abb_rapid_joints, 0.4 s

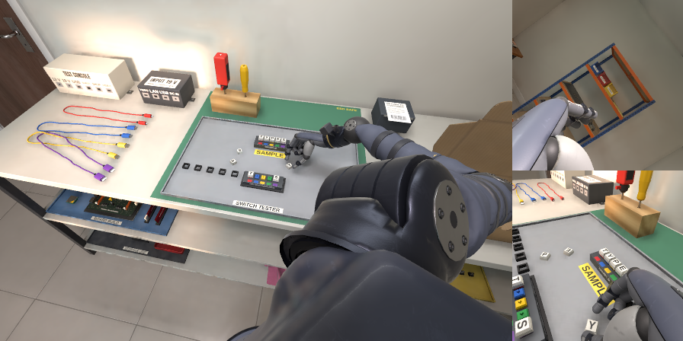R joints -46 49 39 90 105 -45 -15, 335 -554 884, 20 51 -84, 93 -36 0, 13, tips 15 27 125, 15 66 126, 7 44 74, -10 40 66, -22 39 59. L joints 45 22 -9 129 -15 -83 116, 580 296 1396, 96 -24 13, -24 -97 -3, 96, tips 15 12 123, 21 -106 124, 4 -106 125, -13 -107 122, -28 -104 102. Torso joints 773. Base. Head -52 50. Camera 97 -61 1480, 39 -50 -77, -79 -61 0
T_ROB_R: MoveAbsJ [-46.4,49.3,39.2,89.8,105.4,-44.8,-15.4], vmax, fine, tool0;
T_ROB_R: g_MoveTo 13.5;
T_ROB_R: Set_thumb [15.2,26.7,124.6];
T_ROB_R: Set_index [15.1,66.5,125.8];
T_ROB_R: Set_middle [6.7,43.8,74.2];
T_ROB_R: Set_ring [-9.6,40.1,65.9];
T_ROB_R: Set_little [-21.7,39.3,59.5];
T_ROB_L: MoveAbsJ [44.8,22.1,-8.9,129.2,-15.4,-83.0,115.9], vmax, fine, tool0;
T_ROB_L: g_MoveTo 96.0;
T_ROB_L: Set_thumb [15.0,12.0,123.1];
T_ROB_L: Set_index [21.1,-105.6,124.2];
T_ROB_L: Set_middle [4.0,-106.2,125.3];
T_ROB_L: Set_ring [-12.6,-106.9,121.5];
T_ROB_L: Set_little [-28.2,-104.4,102.2];
Set_torso [773.0];
Set_base [0.0,0.0,0.0];
Set_head [-52.1,50.4];

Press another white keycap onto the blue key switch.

T_ROB_R: MoveAbsJ [-43.7,49.4,37.0,87.0,106.2,-46.1,-18.7], vmax, fine, tool0;
T_ROB_R: g_MoveTo 13.3;
T_ROB_R: Set_thumb [15.1,26.5,124.6];
T_ROB_R: Set_index [14.9,66.8,125.7];
T_ROB_R: Set_middle [6.6,43.9,74.4];
T_ROB_R: Set_ring [-9.6,40.1,66.0];
T_ROB_R: Set_little [-21.5,39.3,59.5];
Set_base [0.1,0.0,0.0];
